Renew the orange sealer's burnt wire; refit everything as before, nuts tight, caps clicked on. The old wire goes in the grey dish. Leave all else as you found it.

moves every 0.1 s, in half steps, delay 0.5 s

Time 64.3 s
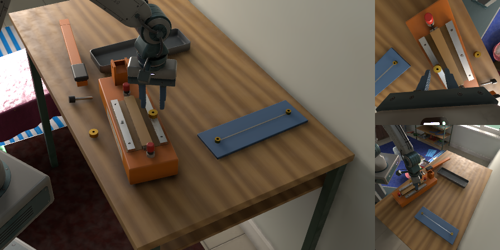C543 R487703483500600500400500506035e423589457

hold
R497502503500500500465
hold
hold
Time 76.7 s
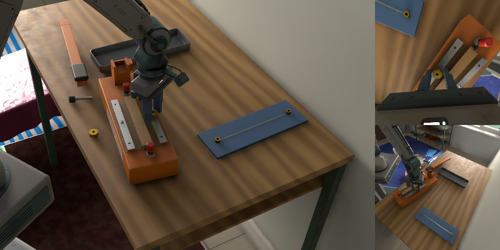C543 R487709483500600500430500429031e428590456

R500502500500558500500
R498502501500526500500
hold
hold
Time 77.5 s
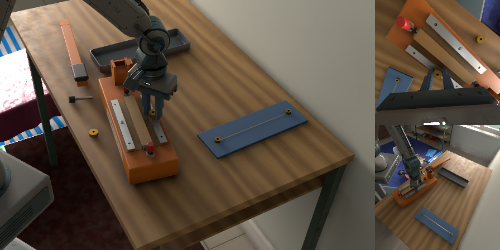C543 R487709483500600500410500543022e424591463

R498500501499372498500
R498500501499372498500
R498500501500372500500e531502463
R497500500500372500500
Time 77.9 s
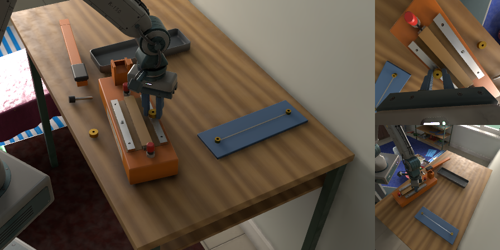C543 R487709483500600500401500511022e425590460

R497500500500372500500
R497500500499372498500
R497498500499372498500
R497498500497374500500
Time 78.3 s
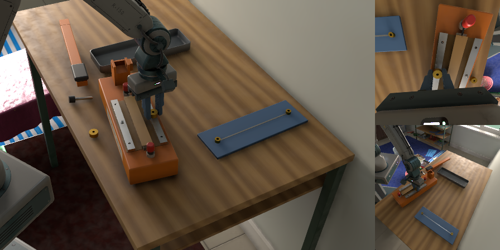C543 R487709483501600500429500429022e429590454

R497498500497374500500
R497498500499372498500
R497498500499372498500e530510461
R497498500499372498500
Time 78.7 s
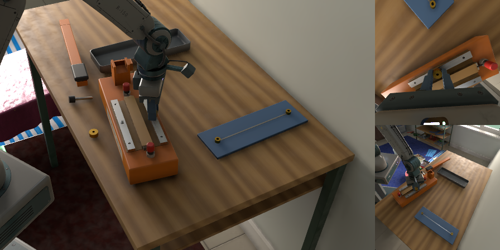C543 R487709483501600501511501401022e432590449

R497498500499372498500
R497498500499372498500
R497498500499372498500
R497498500499374498500
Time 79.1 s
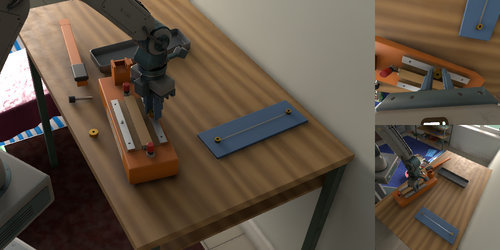C543 R487709483501600501590500456022e435590443

R497496500499388498500
R498496501499408498500
R498496501499440498500
R498496501500472500500
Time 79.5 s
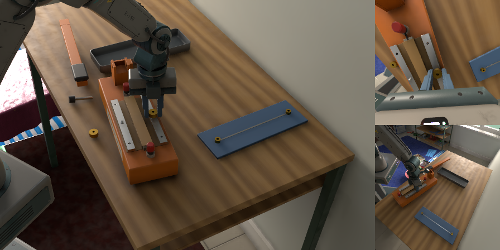C543 R487709483500600500595500532022e439592437

hold
hold
R497502500
hold
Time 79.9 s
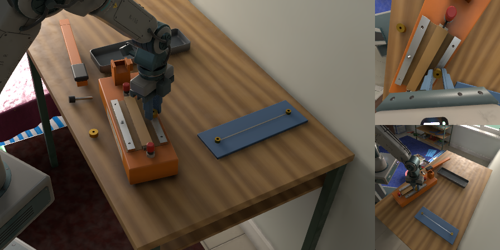C543 R487709483500600500546500589021e442594432

hold
hold
hold
R498502501
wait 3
R498502501500500500510
hold
hold
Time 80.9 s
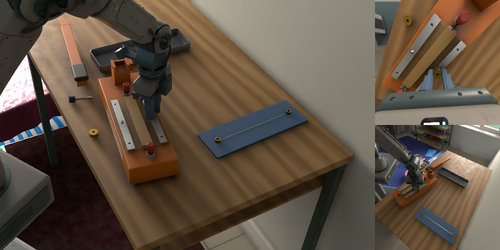C543 R487709483500600500543500590021e443594432

hold
R498502501500514500500
R498502501500560500500
R497500503500602500500
R497500503500624500500
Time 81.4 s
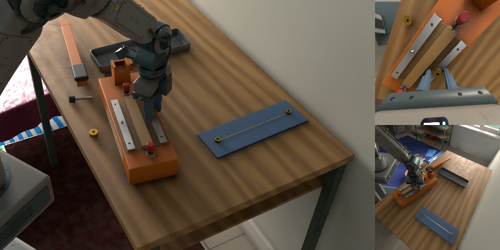C543 R487709483500600500543500590031e443594432

R498502501500628500500
R498502501500628500500
R498502501500626500500
R498502501500628500500
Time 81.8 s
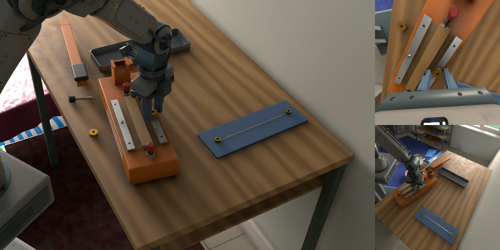C543 R487709483500600500580500560031e441593435

R498502501501628502500
R498502501500628500500e497502518
R498502501500626500500
R498502501500626500500
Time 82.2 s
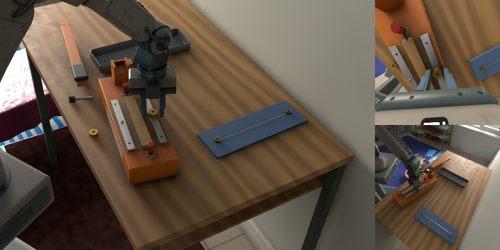C543 R487709483500600500599500486031e436591442

R497502503500628500500
R497502503500628500500
R498502501502628499500
R498502501502628499500
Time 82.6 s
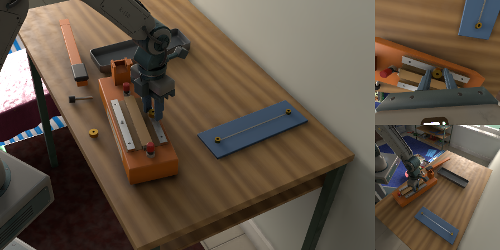C543 R487709483500600500542500409031e433590447

R498502501501628502500
R498502501501626502500
R498502501500626500500e500506521
R498502501500628500500
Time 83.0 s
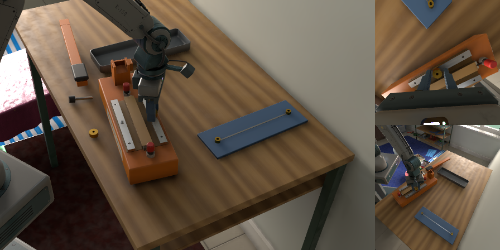C543 R487709483501600500465500406031e429590453

R498502501500622500500
R498502501500600500500
R497500503500572500469
R498500501500540500500
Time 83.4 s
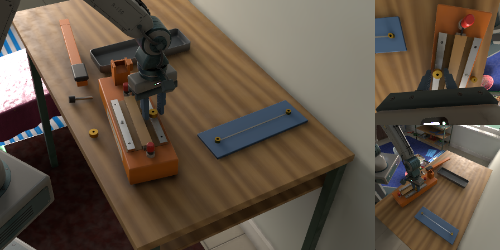C543 R487709483500600500405500468031e426590458

R498502501
hold
R498502501499484498500
R498502501499440498500
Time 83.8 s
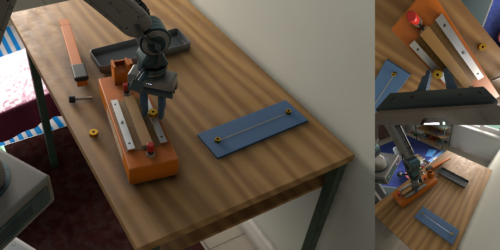C543 R487709483500600500409500541022e424590463

R498502501499398498500
R498502501500376500500
R498500501500372500500
R498500501499372498500
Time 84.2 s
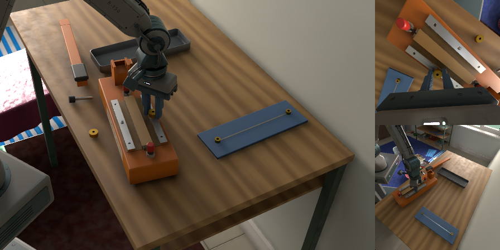C543 R487709483500600500409500541021e423591463

R498500501499372498500
R497500503500372500500e530504464
R496500501500372500500
R496500501500372500500
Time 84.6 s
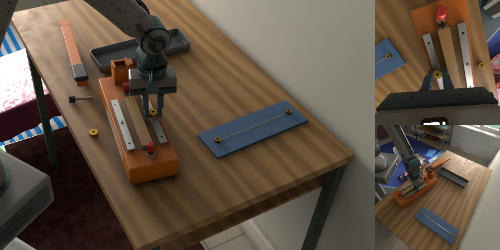C543 R487709483500600500407500464021e426590458

R496500501499372498500
R496500501499372498500
R497500500497374500500
R497500500497374500500
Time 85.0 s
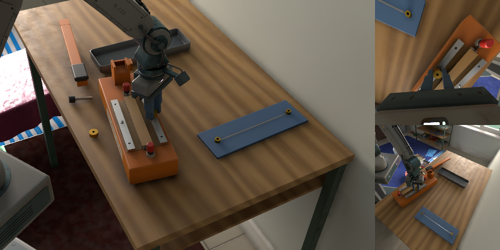C543 R487709483500600500469500405021e429590452

R497498500499372498500e531508463
R497498500499372498500
R497498500499372498500
R497498500499372498500
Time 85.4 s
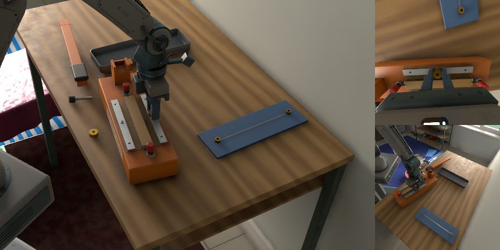C543 R487709483500600501555500416021e432590447

R497498500499372498500
R497498500499374498500
R497498500500380497500
R497498500500400497500
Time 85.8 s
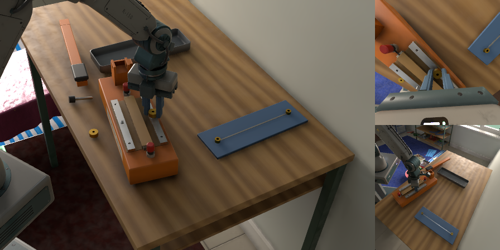C543 R487709483500600501600500502021e437591441

R498498501500426497500
R498498501500460497500e516512476
hold
hold
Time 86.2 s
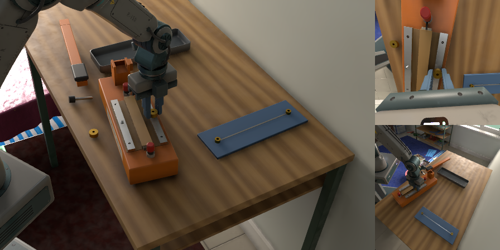C543 R487709483500600500571500570021e440592435

hold
R498502501500500500500
hold
hold
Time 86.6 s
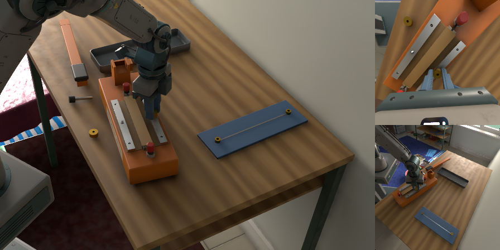C543 R487709483500600500543500590021e442594432

hold
R498502501500500500510
hold
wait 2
R497502500500508500500
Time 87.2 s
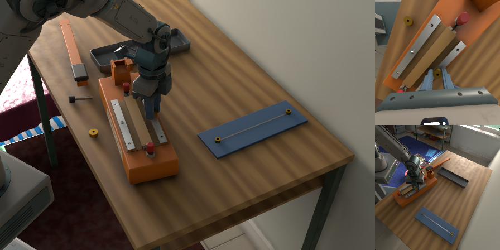C543 R487709483500600500543500590021e442594432

R497502500500550500500
R498502501500596500500
R500502503500622500500
R500500503500628500500
R498502501500628500500
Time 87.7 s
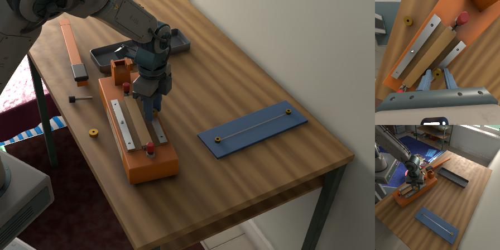C543 R487709483500600500545500590031e442594432

R498502501500628500500
R498502501500628500500
R498500501501628502500
R498502501501626502500e497502518
